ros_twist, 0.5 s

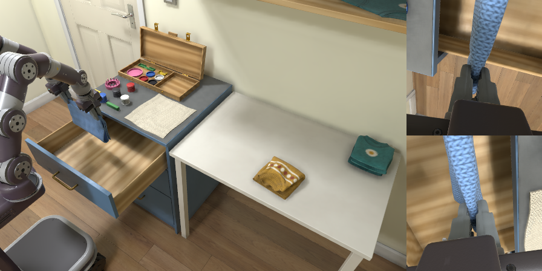R 487 -104 879, 17 -1 -98, 98 -3 18, 11. L 497 105 881, 18 0 -98, -98 3 -18, 10. Base. Camera -160 -1073 1751, 62 39 -68, 54 -84 0

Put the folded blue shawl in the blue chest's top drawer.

right_twist: {linear: {x: 0.037, y: -0.003, z: -0.055}, angular: {x: 0.00, y: 0.03, z: -0.01}}
right_gripper: {position: 0.006}
left_twist: {linear: {x: 0.043, y: -0.002, z: -0.055}, angular: {x: 0.10, y: 0.03, z: 0.00}}
left_gripper: {position: 0.005}
cmd_vel: {linear: {x: 0.000, y: 0.000}, angular: {z: 0.000}}
